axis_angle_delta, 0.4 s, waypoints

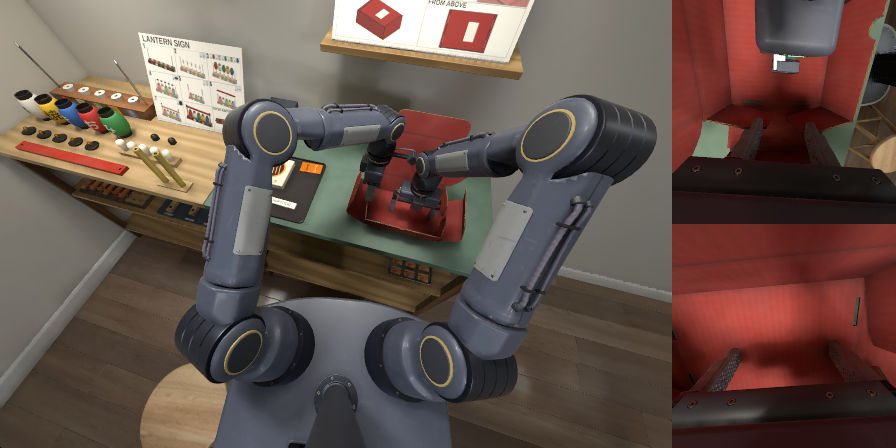R 481 -200 15, 0 0 -100, -20 -98 0, 110. L 506 -65 84, -9 2 -100, -97 23 9, 52. Base. Head 5 60. Camera 38 6 672, 50 4 -87, 9 -100 0

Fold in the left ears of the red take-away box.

right position: 0.0 0.0 -0.8; gripper: 11.0
left position: 0.6 -0.1 -1.2; rotation: 0.25 0.97 0.00 3.5; gripper: 2.6
base: 0.0 0.0 0.0
